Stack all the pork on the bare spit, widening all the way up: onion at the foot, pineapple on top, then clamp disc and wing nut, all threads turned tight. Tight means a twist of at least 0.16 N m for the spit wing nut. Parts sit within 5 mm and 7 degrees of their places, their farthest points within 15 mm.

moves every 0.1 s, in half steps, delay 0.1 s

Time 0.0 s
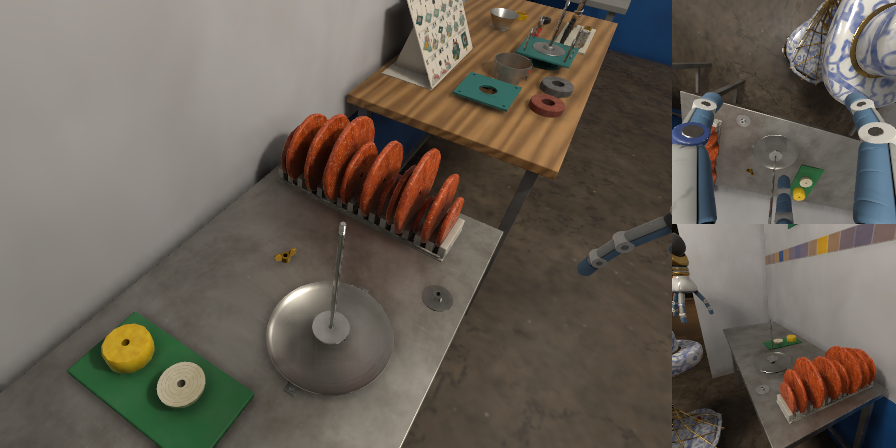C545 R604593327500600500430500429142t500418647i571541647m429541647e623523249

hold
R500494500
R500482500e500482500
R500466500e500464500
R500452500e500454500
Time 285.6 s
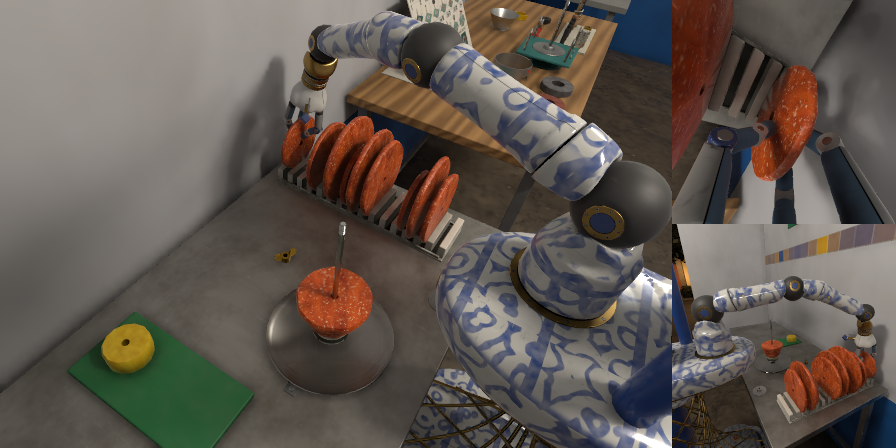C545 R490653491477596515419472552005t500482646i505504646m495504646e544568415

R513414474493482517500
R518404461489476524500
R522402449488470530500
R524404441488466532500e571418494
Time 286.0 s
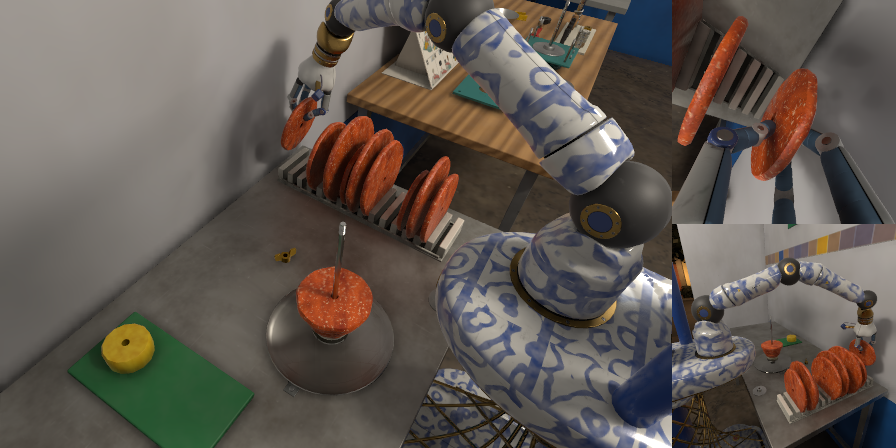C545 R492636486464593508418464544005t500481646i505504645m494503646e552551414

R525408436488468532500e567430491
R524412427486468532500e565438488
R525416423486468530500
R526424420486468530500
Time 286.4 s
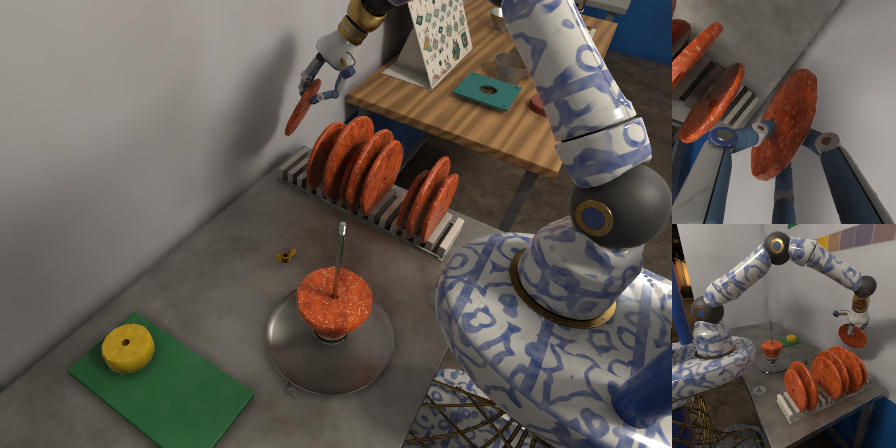C545 R496617472444582490419449529005t500481646i505504645m494503646e566535411

R525430415486468532500
R525436413485466534500
R526442409485464536500
R524450407485464536500
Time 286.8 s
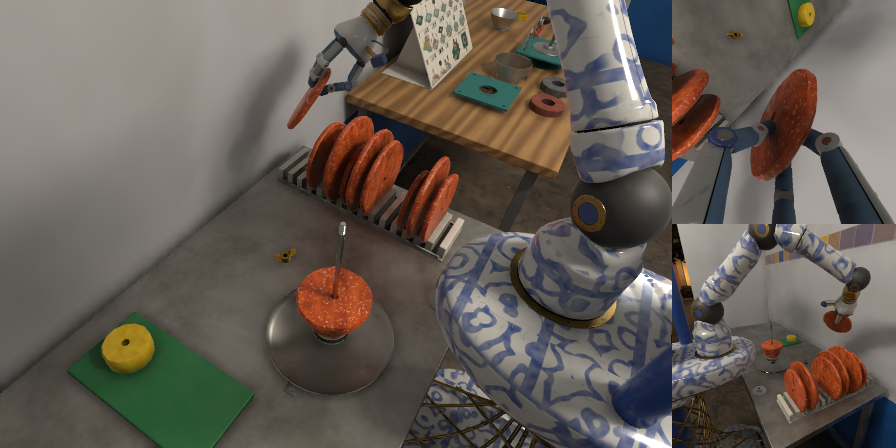C545 R501602454432567470427433516005t500481646i505504645m494503646e578526408

R523456403485464536500
R521462402485464536500
R522470400485464536500
R522478396485462536500
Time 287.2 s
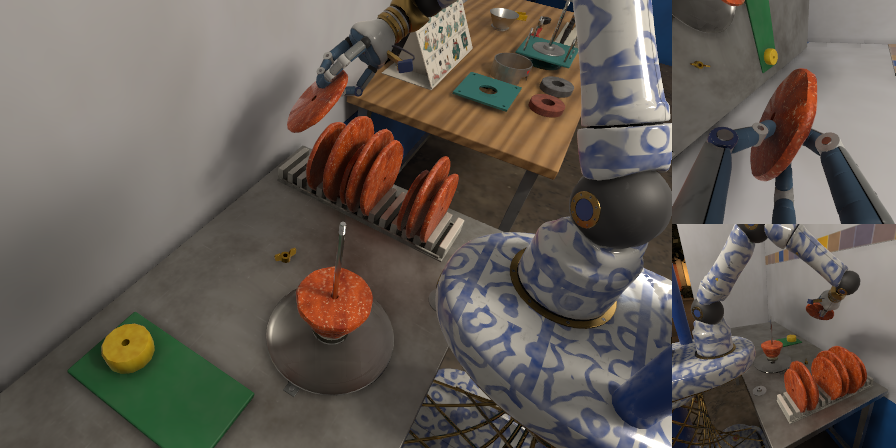C545 R505593433428546448443418507005t500481646i505504645m494503646e585522406

R521486392485462536500
R518496387485462534500
R518504385487464534500
R517516385485464536500
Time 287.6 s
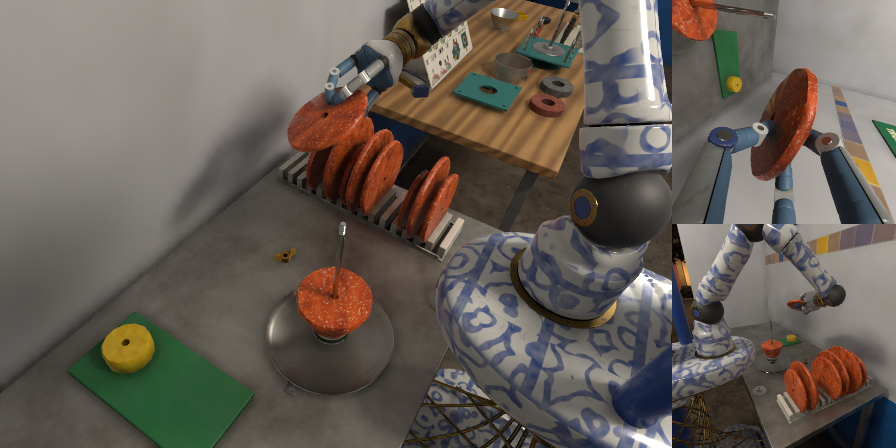C545 R509589410436523427464407503005t500481646i505504645m494503646e587522407

R517528385485464536500
R512540388485464536500
R510546396485464534500e454564546
R507546414488468530500
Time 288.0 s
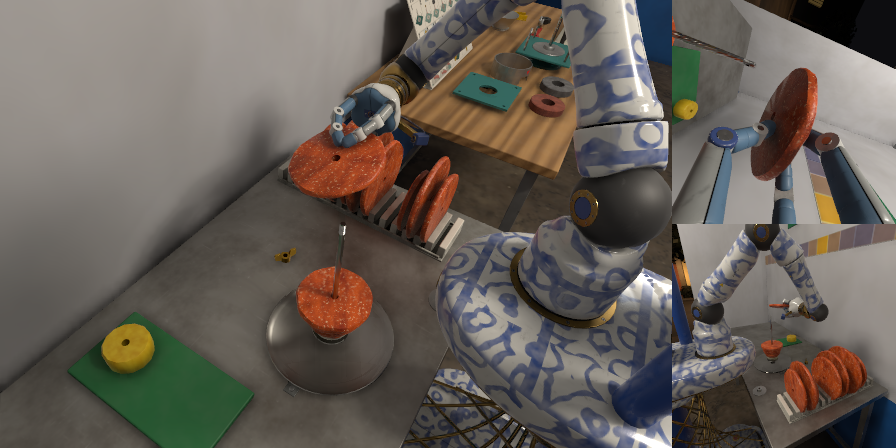C545 R513594386453501412487401506005t500481646i505504645m494503646e583529414

R505542436491476523500
R503528462495486513500
R503516482
R501506494500498502500
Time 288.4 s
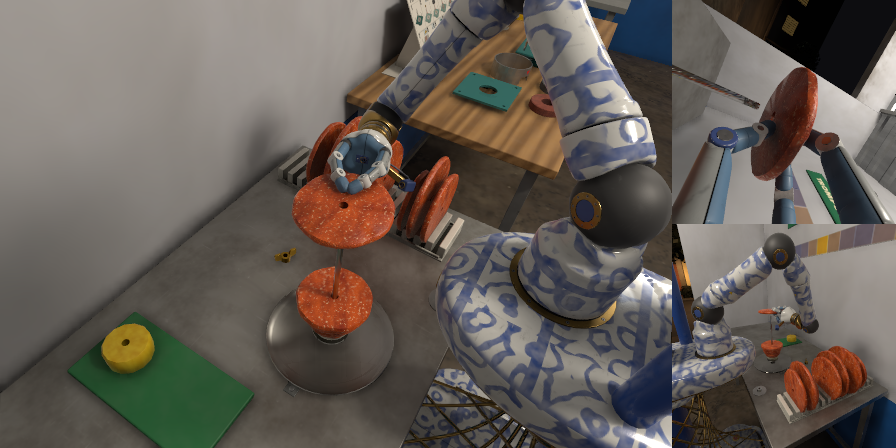C545 R514602372470488405503401511005t500481646i505504645m494503646e575541421

hold
hold
hold
hold
R500502500
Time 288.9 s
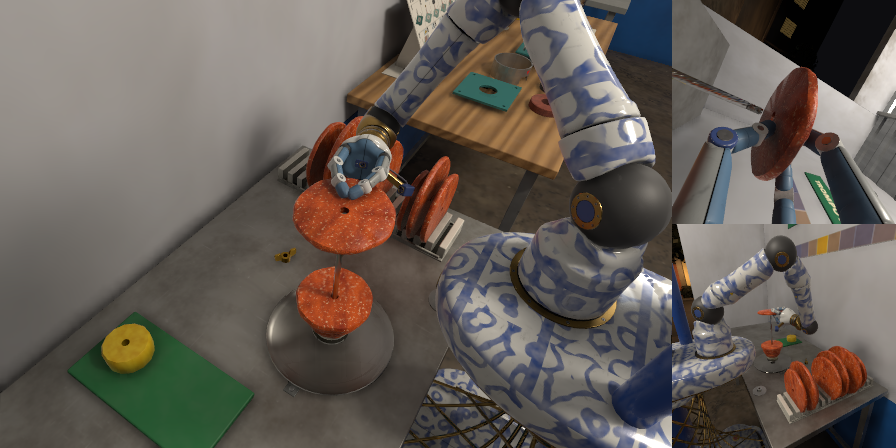C545 R514603371471488405503401511005t500481646i505504645m494503646e574542421

R500504500498500502500
R500506500497500504500
R500508502497500504500
R502510502497500504500
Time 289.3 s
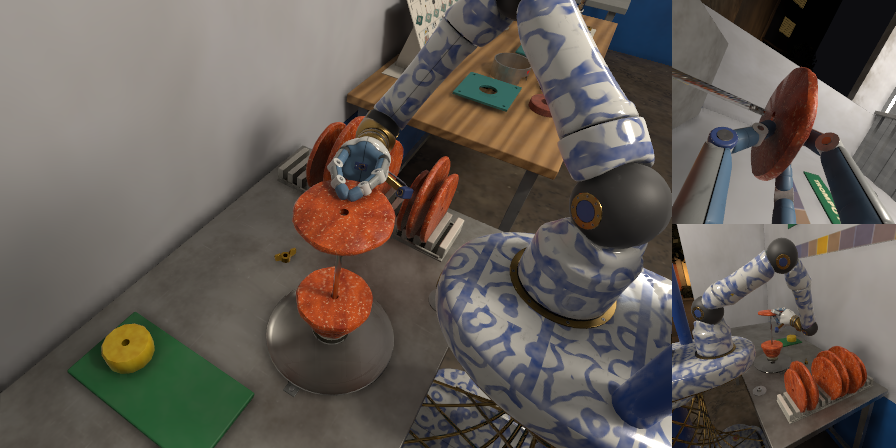C545 R514604371472487405505401512005t500481646i505504645m494503646e574543422

R502512500
R500514500498500502500
R500512500
R500508500504500499500
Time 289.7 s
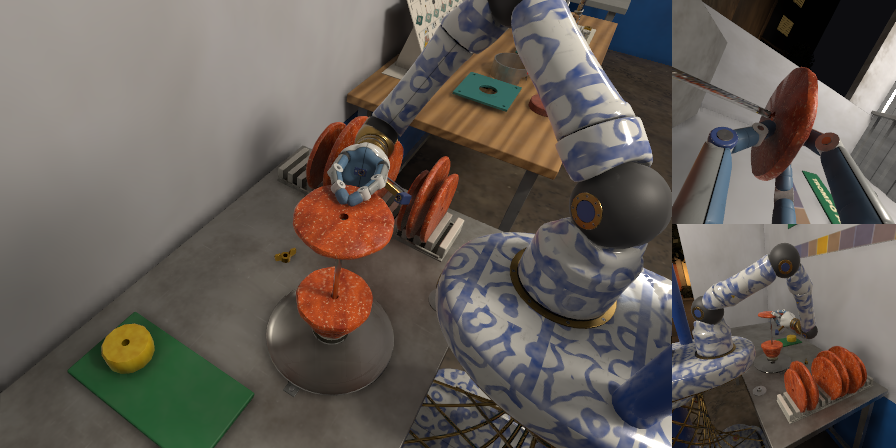C545 R514607371472485405506401514005t500481646i505504645m494503646e573547424

R500502500509500496500
R500500498515500495500
R498502498522500494500
R498502498526500493500
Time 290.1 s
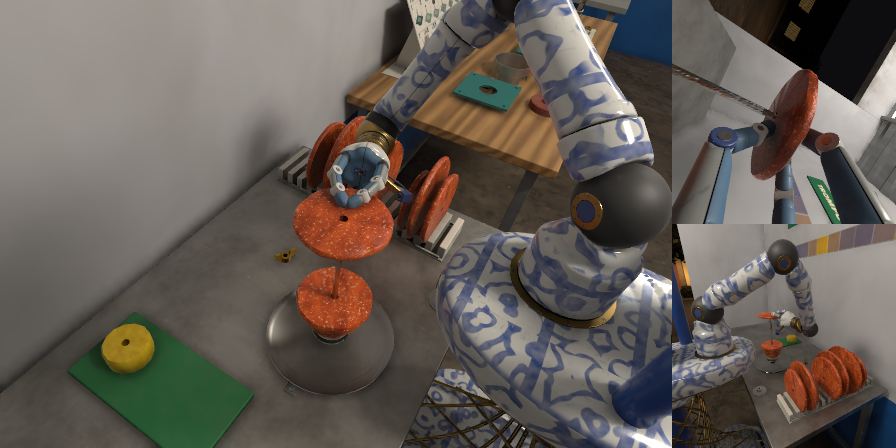C545 R514608371472493404504400506004t500482646i505503645m494503646e573544422

R500504498526500493500
R500506498526500493500
R498506498524500492500
R498504498520500494500
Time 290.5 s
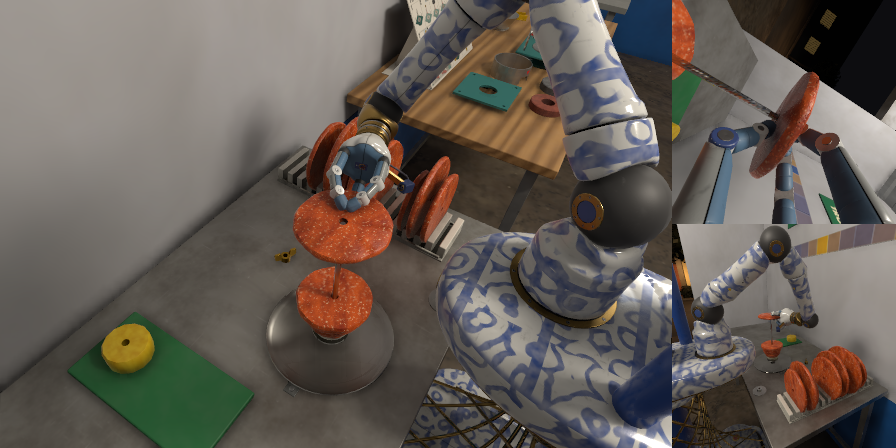C545 R514609371472512405499401488004t500482646i504504645m494504646e574535416

R500504500515500495500
R500504500
hold
hold
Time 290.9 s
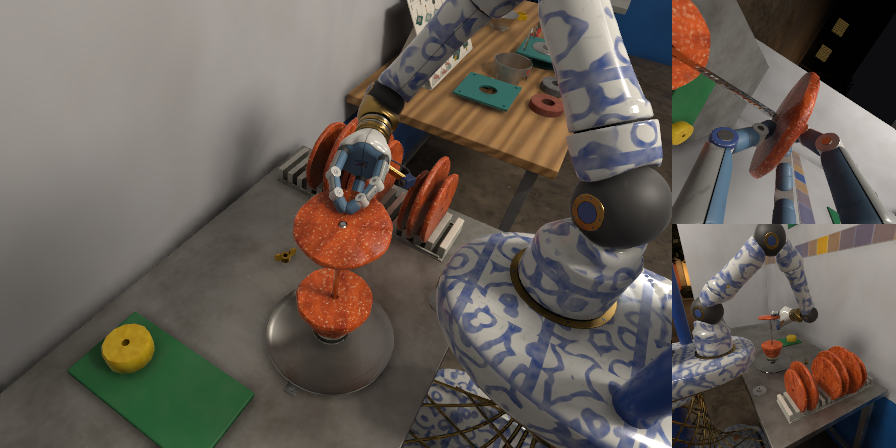C545 R514609371472520406496402481004t500482646i504504645m494504646e575531412

R500502500502500500500t500516492i483489487m517490487
Rt500505498i494496497m506496497
Rt500499500i501500500m499500500
Rt500499500i501501500m499501500
Rt500499500i502501500m499501500
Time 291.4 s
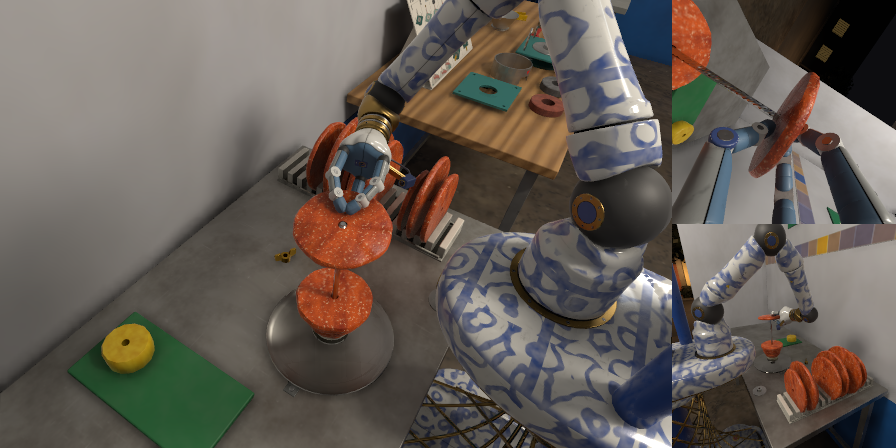C545 R514609371472520406496402480007t500480647i505504646m493504646e575531412

Rt500498499m499501499
Rt500495499i506503500m495503499
Rt500489500i517508501m484508500
Rt500485500i526512499m480511500
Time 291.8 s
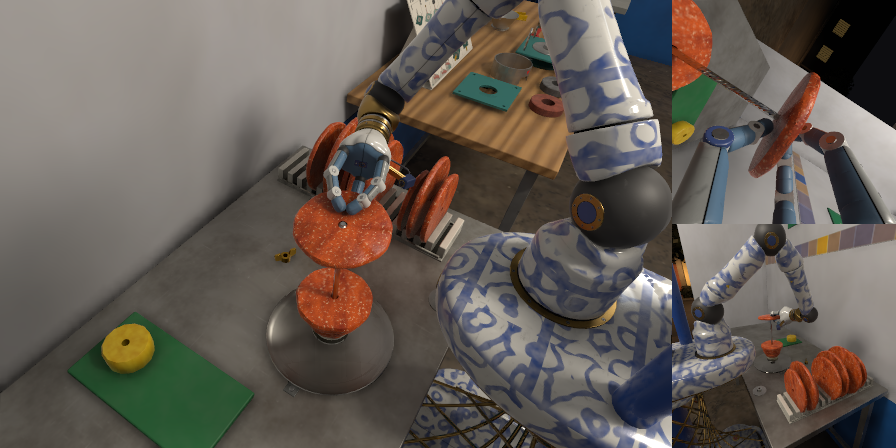C545 R514610371472521406496402480015t500476646i509507645m490507645e575531412

Rt500483500i523511500m479511501
R500500500t500482500i518510501m482510501
Rt500482500i515509501m483510500
Rt500482500i515509501m484510500
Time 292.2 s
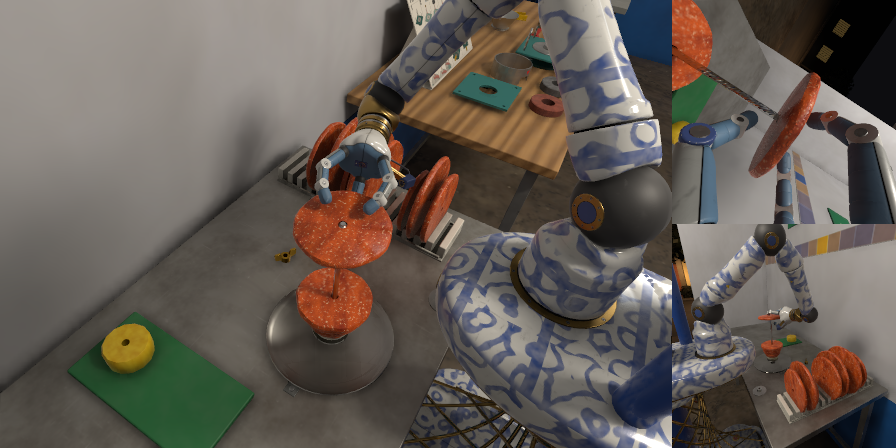C545 R514610371472521406496402480065t500455647i534519646m467519647e575531412

Rt500482500i516509500m483510500
Rt500488500i512507500
Rt500495500
Rt500501500
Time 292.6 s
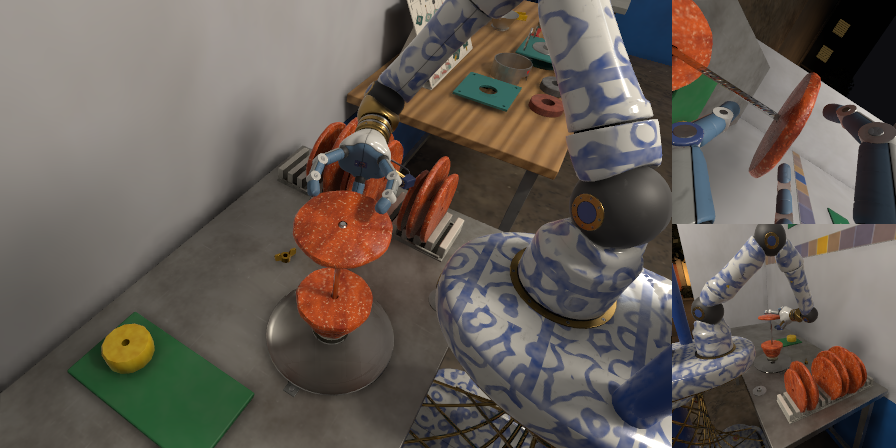C545 R514610371472521406496402480105t500436647i551529647m449529647e575531412

Rt500504500
Rt500503500
R500502500
hold
R500502502504500499500
R502500502511500496500
